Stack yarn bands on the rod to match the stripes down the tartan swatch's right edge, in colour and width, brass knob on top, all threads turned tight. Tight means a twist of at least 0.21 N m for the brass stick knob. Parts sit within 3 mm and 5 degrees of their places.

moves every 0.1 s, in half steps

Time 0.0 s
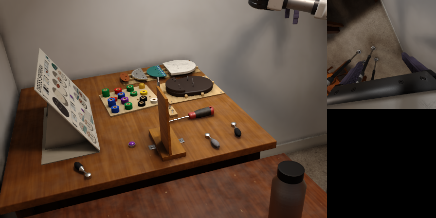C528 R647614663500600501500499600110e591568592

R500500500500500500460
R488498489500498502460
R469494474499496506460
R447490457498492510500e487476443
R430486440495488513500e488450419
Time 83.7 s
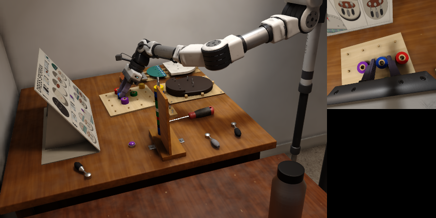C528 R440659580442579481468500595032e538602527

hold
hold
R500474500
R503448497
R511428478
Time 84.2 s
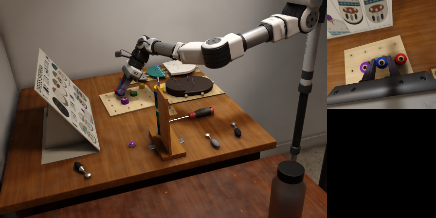C528 R440655580442579480468500595031e538599526

R522422460500498500500
R533430438498494500500e526470440
R540442425498490500500e534480436
R544450418500488498500
R544450418500486498500
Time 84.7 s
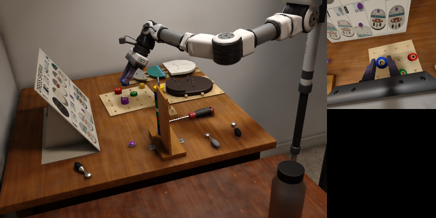C528 R450636563443579477462500592031e545591510

R546450418500486500500
R546450418500486500500
R545450416498486500500e545480449
R544450418498486500500e549482450
R544450420500486500500e548478454
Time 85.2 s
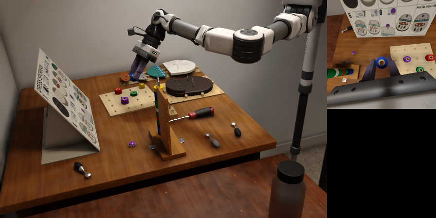C528 R462622540446579469450500587031e558585495

R544448418500486498500
R544450418500486498500
R544450418500486500500e554484461
R544450418498488500500
R544452420498488500500
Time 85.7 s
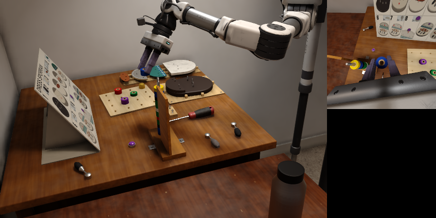C528 R475608518451579463440500580031e573579484

R544456418500488500500
R544466420500490500500
R536482435500494500500
R525496455e534510486
R511502478e516508493
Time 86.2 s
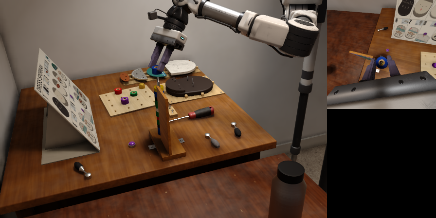C528 R485600500453579460434500575031e588577477

R502502492e504500499
Re498500501
R500500500
hold
R500502500
